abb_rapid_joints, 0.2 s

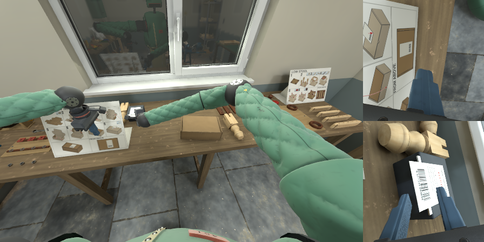R joints 85 4 -113 92 9 -47 21, 802 328 94, 71 55 -45, 49 8 87, 36. L joints 107 82 -113 130 87 -84 -42, 549 436 196, 0 0 -100, -100 -1 0, 0. Torso joints 719. Base. Head 0 43. Camera 145 7 663, 73 0 -69, 0 -100 1
T_ROB_R: MoveAbsJ [85.2,4.4,-112.5,92.2,9.3,-47.4,21.3], vmax, fine, tool0;
T_ROB_R: g_MoveTo 36.0;
T_ROB_L: MoveAbsJ [107.2,82.1,-113.2,130.4,87.1,-83.5,-41.7], vmax, fine, tool0;
T_ROB_L: g_MoveTo 0.0;
Set_torso [719.3];
Set_base [0.0,0.0,0.0];
Set_head [0.0,42.9];

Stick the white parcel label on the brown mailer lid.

T_ROB_R: MoveAbsJ [84.1,3.4,-112.4,89.3,8.8,-45.9,21.1], vmax, fine, tool0;
T_ROB_L: MoveAbsJ [107.2,82.1,-113.2,130.4,87.1,-83.6,-41.6], vmax, fine, tool0;
Set_base [-0.1,0.0,0.0];
